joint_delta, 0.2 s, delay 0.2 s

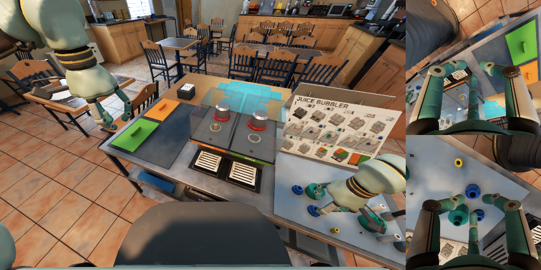R joints 75 96 -96 131 -128 87 128, 264 -445 81, 0 1 -100, 44 90 0, 39, tips 0 -27 147, 24 14 147, -23 14 146. L joints 114 51 -83 112 -117 136 83, 408 252 365, 1 0 -100, 37 93 0, 30, tips 0 23 147, 20 -11 147, -20 -12 147. Torso joints 360. Base. Camera 105 -1 616, 70 0 -72, 0 -100 0

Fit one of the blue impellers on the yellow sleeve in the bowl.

R468481465483478437540498t500502500i498498499m501499500 L500500500500500500500499t500500500i500500500m500500500 B500500500
